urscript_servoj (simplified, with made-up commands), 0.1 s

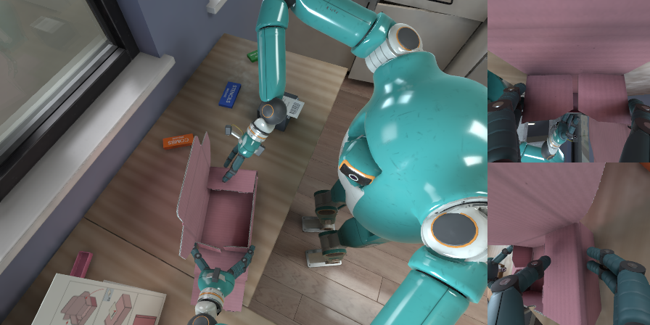R joints 116 52 -115 125 -148 43 59, 481 -27 85, 57 39 -72, -10 -84 -53, 54, tips 0 -36 146, 12 35 147, -12 35 147. L joints 60 62 -55 74 -43 73 -5, 489 194 42, -14 -83 -54, 98 -19 3, 126, tips 0 93 134, 12 -72 147, -12 -74 147. Torso joints 472. Base. Camera 406 337 824, 3 -47 -88, -100 1 -4
right: servoj([2.0159, 0.9061, -2.0022, 2.1840, -2.5829, 0.7419, 1.0300])
right: rq_move(146)
right: set_thumb([0.000, -0.036, 0.146])
right: set_index([0.012, 0.035, 0.147])
right: set_middle([-0.012, 0.035, 0.147])
left: servoj([1.0457, 1.0873, -0.9683, 1.2964, -0.7477, 1.2743, -0.0835])
left: rq_move(0)
left: set_thumb([0.000, 0.093, 0.134])
left: set_index([0.012, -0.072, 0.147])
left: set_middle([-0.012, -0.074, 0.147])
set_torso([0.472])
set_base([0.000, 0.000, 0.0000])

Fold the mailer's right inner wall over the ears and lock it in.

right: servoj([2.0706, 0.8619, -2.0377, 2.1469, -2.4764, 0.7159, 0.9721])
right: rq_move(149)
right: set_middle([-0.012, 0.031, 0.147])
left: servoj([1.0439, 1.0858, -0.9682, 1.2955, -0.7480, 1.2727, -0.0854])
left: set_thumb([0.000, 0.091, 0.135])
left: set_index([0.012, -0.072, 0.148])
left: set_middle([-0.012, -0.072, 0.147])
set_base([0.000, 0.000, -0.0001])
